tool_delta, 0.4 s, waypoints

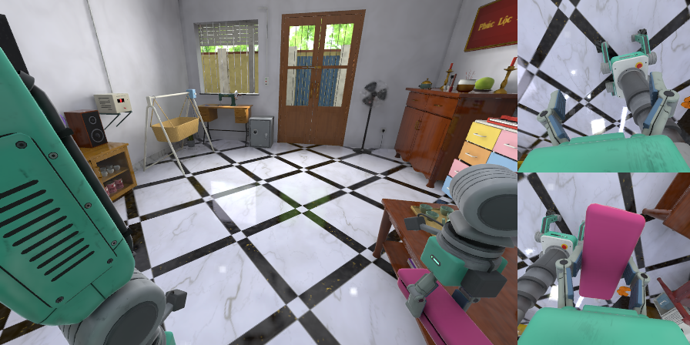R 300 359 235, 0 100 0, 100 0 0, 59. L -144 422 134, 0 100 0, 100 0 0, 116. Base. Head 0 24. Camera 1256, 0 41 91, 100 0 0

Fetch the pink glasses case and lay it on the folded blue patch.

R500500500500500500494 L500500500 B606500500
